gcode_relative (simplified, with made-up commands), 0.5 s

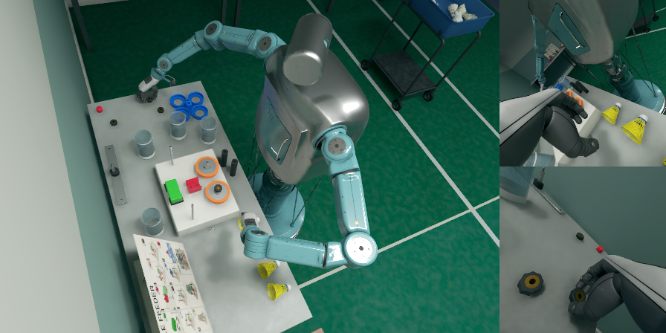R 489 -564 20, 0 0 -100, 100 0 0, 25, tips 15 24 124, 21 64 126, 4 65 125. L 361 298 222, 0 -1 -100, 28 96 -1, 41, tips 15 -19 124, 21 -75 126, 4 -74 125. Base. Camera 657 614 1330, -31 -42 -85, -91 40 13

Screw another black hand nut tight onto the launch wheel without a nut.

T1 G91 G1 X-9.5 Y41.8 Z78.8 A0.1 B0.2 C8.6 S8.9
T1 M100 (thumb) 0.2 4.1 -0.9
T1 M100 (index) -0.1 -2.6 -1.2
T1 M100 (middle) -0.1 -2.2 -1.4
T2 G91 G1 X0.0 Y0.0 Z0.0 A0.0 B0.0 C0.0 S41.3
